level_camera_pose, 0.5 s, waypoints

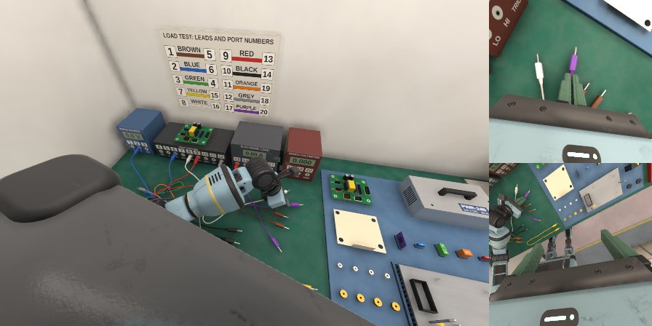R 340 123 117, 0 100 0, 89 0 -46, 110. L 146 585 349, 50 87 5, 7 1 -100, 2. Base. Head 28 47. Camera 617, 0 73 68, 100 0 0
R585531279500600500589500454110 L537646337550587505507501400002 B500500500 E500500

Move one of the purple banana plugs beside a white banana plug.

L536650337550587506510501400000
